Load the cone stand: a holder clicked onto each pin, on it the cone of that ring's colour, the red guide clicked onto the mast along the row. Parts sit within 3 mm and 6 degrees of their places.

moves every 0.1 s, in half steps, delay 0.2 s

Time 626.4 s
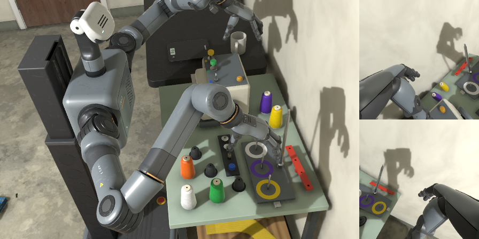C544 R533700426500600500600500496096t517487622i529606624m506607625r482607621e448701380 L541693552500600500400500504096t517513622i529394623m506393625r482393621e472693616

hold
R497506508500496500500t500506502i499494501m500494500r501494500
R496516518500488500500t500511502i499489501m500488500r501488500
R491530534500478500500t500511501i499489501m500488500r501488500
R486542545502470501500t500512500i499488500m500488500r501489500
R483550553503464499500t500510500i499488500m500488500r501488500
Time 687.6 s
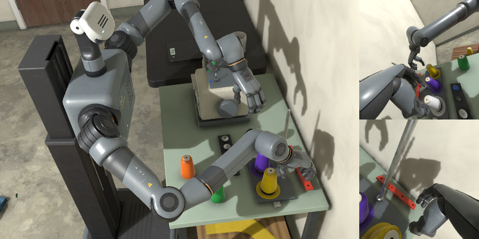C544 R578770456499600500598500522048t517514624i526579625m506579625r485579621e477735411 L539733511501600499443501582056t517490624i527417625m506417625r484418621e474672607

R531536576501506498500 L473458589
R521530558 L478466569
R514520539501504498500 L486476545
R507512519 L494488522
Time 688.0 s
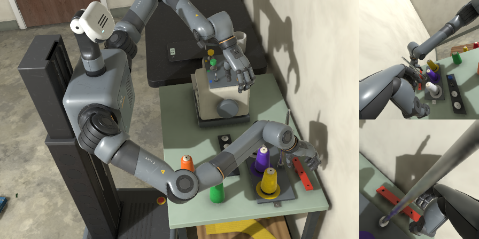C544 R585777471499600500598501518048t517514624i526579625m506579625r485579621e483736422 L533725528501600499443501582056t517490624i527417625m506417625r484418621e462672617

hold
hold
hold
hold
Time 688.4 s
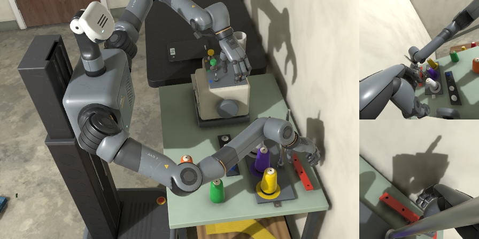C544 R588780477500600500599500516048t517514624i526579625m506579624r485579621e485736428 L531722534501600500443501582056t517490624i527417625m506417625r484418621e456673619

hold
R499514497
R499528497
R499540497
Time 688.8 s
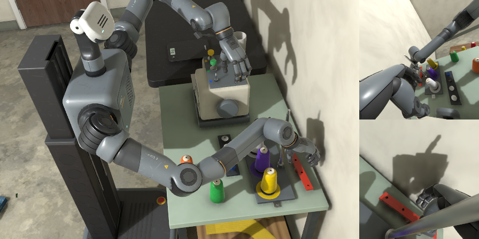C544 R587780476500600500599500516048t517514624i526579625m506579625r485579621e485736428 L531722534500600500443500582056t517490624i527417625m506417625r484418621e457673619

R498544499
R498542499
R500530500
R500514500
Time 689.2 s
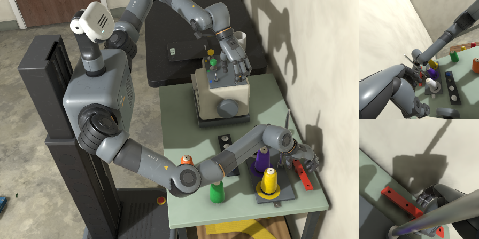C544 R587788476500600500599500516048t517514624i526579625m506579624r485579621e484739429 L531722534500600500443500582056t517490624i527417625m506417625r484418621e457673619

R500504500
hold
R500500500
Rt500504500i500498500m500497500r500497500
Rt500509500i499492500m500492500r501492500
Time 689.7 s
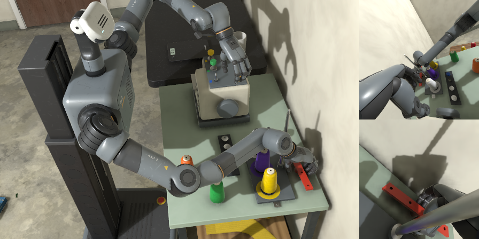C544 R587791476500600500599500516048t517514624i526579625m506579625r485579621e484740430 L531722534500600500443500582056t517490624i527417625m506417625r484418621e457673619

Rt500513500i499488500m500488500r501488500
Rt500512500i499488500m500488500r501488500
Rt500510500i499488500m500488500r501488500
Rt500510500i499490500m500489500r501490500
Rt500507498i500496499m500499499r500495500
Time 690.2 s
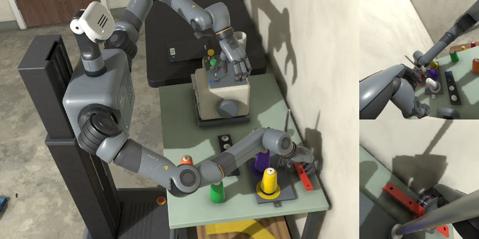C544 R587791476500600500599500516026t517526624i525568625m506568625r486568621e483740430 L531722534500600500443500582056t517490624i527417625m506417625r484418621e457673619

Rt502525490i499488495m500497497r500496499
Rt505541479i498480490m500493495
Rt505541477i498476489m500489495r500495498
R500496500t505540478i498472488m500486495r501492497
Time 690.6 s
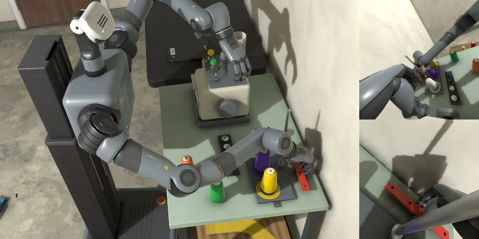C544 R587791476500600500599500516015t517531623i525564625m506563624r486562622e483740430 L531722534500600500443500582056t517490624i527417625m506417625r484418621e457673619

R500480500t507537480i497470487m500487495e504490490
R499462497500502500500
R496442483t507533484i498474489m500490496
R492430467t506527489i498478492m500492497r500496498
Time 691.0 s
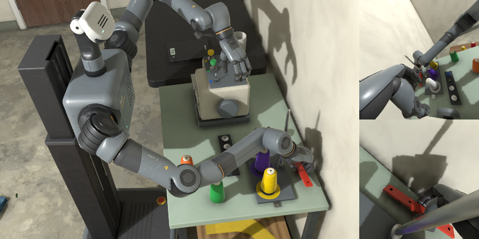C544 R587790476500600500599500516012t515535622i525565625m506561624r486560621e484740429 L531722534500600500443500582056t517490624i527417625m506417625r484418621e456673619

R492418453t506529487i498476491r500496498
R491414450i498477491
R494410449t506532485i498475490m500492497r500497499
R494408452500502500500t506536482i498473488m500490496e500462465
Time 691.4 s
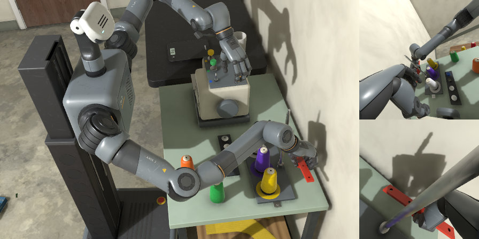C544 R586776470500600500599500515013t517533622i525565625m506561624r486559620e483736422 L531722534500600500443500582056t517490624i527417625m506417625r484418621e456673619

R497406456t507539478i498470486m500489495r500496499e503456469
R499402460500502500500t507535482i498473488m500490496
R501400468t506530487i498476491m500492497r500496499
R504398482500502500500t506527488i498477491m500493497
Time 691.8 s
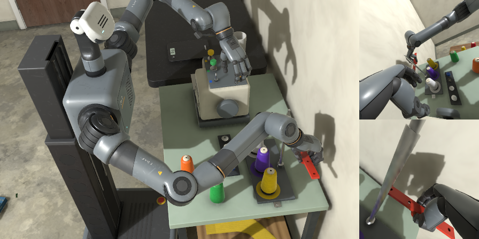C544 R585756460501600500599499515012t516534622i525565625m506561624r486559621e483728414 L531722534500600500443500582056t517490624i527417625m506417625r484418621e457673619

R506398499
R506402518499502502500
R503408542499504502500
R495418561
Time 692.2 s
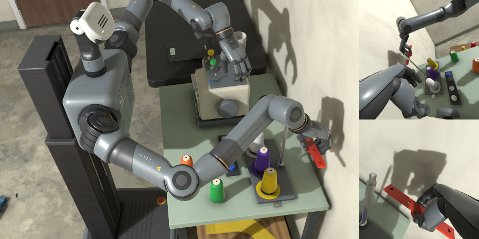C544 R585735455501600500599499513012t517533622i525565625m506561624r486558621e486719414 L531722534500600500443500582056t517490624i527417625m506417625r484418621e457673619

R481432573500502500500
R466444578500504500500
R452454569
R445460558500502500500t505532485i498474489m500492497r500496499e503488507
